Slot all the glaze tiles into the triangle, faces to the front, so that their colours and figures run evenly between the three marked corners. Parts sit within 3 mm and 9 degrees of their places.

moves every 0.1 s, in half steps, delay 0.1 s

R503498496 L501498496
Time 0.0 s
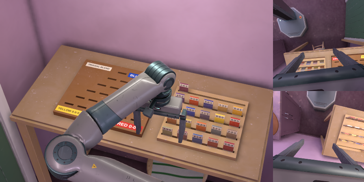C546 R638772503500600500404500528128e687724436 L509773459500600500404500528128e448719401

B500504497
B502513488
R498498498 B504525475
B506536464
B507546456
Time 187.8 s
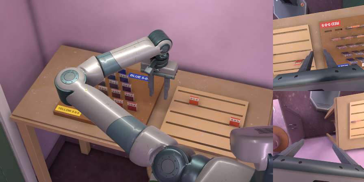C546 R661771496500600500419500559128e687721417 L518802531499600499406500533046e446735491

L630500512
L624502512e615412559
L604510509502500498500e602434547
L574516506
L542518502
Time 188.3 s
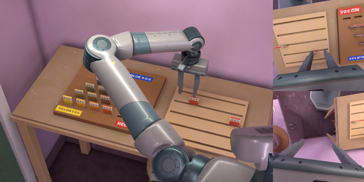C546 R661771496500600500419500559128e687721417 L545804534499600500406499533046e468718502

hold
hold
hold
hold
hold
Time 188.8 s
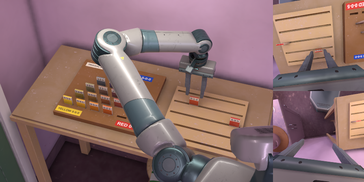C546 R661771496500600500419500559128e686721417 L547806534500600500406500533046e470717503

hold
L500520498e513496506
L500540498e521494509
L500552498e523498511
L500550498e525500512
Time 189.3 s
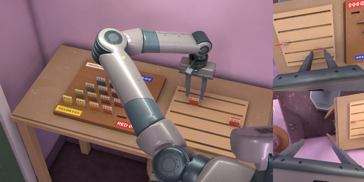C546 R661771496500600500419500559128e687721417 L548810534500600500406500533046e472717504

L500532498e519500509
Le513500506
hold
L501498496500502500483
hold
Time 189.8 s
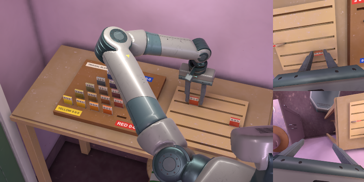C546 R661771496500600500419500559128e687721417 L548816534500600500406500533046e474716505

hold
hold
L500494498500500500491
L500474498
L498448498
L493418495
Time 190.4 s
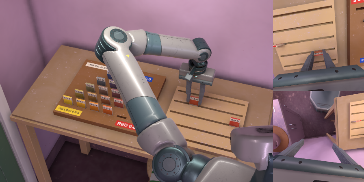C546 R661771496500600500419500559128e687721417 L548814534500600500406500534037e473715504

L481402493
L447412486
L414436480
L385466473
L373484472e385586441
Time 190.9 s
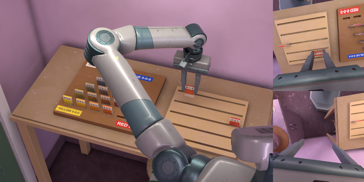C546 R661771496500600500419500559128e687721417 L534796531501600500406501534037e457716495

L367494471e388616438
L369498471
L369500471
L371500471
L389502474
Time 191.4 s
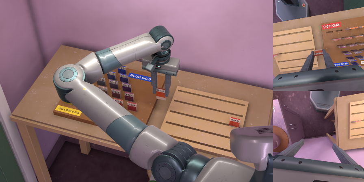C546 R661771496500600500419500559128e687721417 L505795526501600500406501534037e435749480

L408500479
L424500481e485562466
L428500482e476530458
L422508481e469514449
L418514482e464512440
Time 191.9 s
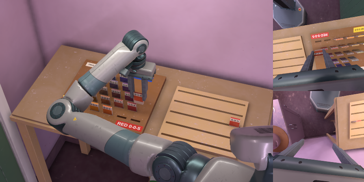C546 R661771496500600500419500559128e687722417 L489796522501600500406501534037e430765470

L422526483e464510438
L439546485e470510443
L461560490
L480556495
L492540497
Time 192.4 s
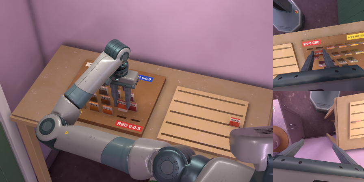C546 R661771496500600500419500559128e687722417 L475807520500600500406500534037e424769458

L499520496
hold
hold
L500498498
hold
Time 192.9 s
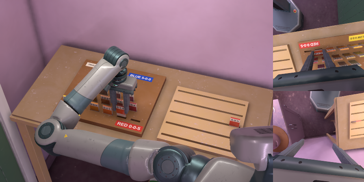C546 R661771496500600500419500559128e686722417 L474810520500600500406500534037e424770457

hold
L500502498
L500508498
L500510498
L500512498
L501512496
L501512496
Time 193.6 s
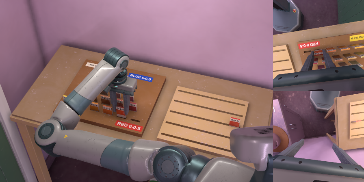C546 R661771496500600500419500559128e686722417 L474813520500600500406500534037e424771457

L501510496
L500510498
L500510498
L500508498
hold
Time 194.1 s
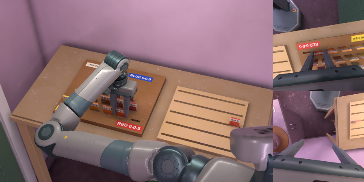C546 R661771496500600500419500559128e686722417 L474815520500600500406500534037e424772456

hold
L501500496500498500510
L501500496500498500509
hold
hold
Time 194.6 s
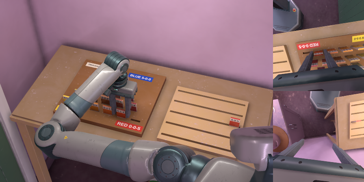C546 R661771496500600500419500559128e686722417 L475816520500600500406500533046e424772456

L500494498
L500476498
L502454498
L513438496
L529432494
L564446489
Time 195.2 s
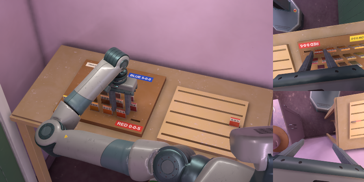C546 R661771496500600500419500559128e686722417 L476808519500600500406500533046e425769459

L597464486
L622480481
L630490480
L632496478
L632498478
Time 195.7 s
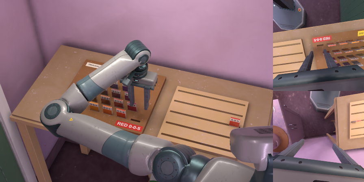C546 R661771496500600500419500559128e686722417 L501802516499600500406499533046e431755474

L632498478
L632498478
L634500479
L634498479
L634498481
